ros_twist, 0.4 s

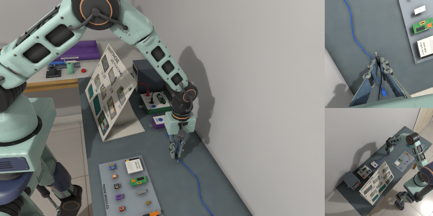R 550 10 55, 2 -3 -100, -100 -10 -1, 10. Base. Camera 363 -549 702, 16 78 -60, 99 -14 8

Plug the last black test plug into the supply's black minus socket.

twist: {linear: {x: -0.057, y: 0.241, z: 0.111}, angular: {x: 0.04, y: -0.08, z: 0.70}}
gripper: {position: 0.000}
cmd_vel: {linear: {x: 0.000, y: 0.000}, angular: {z: 0.000}}
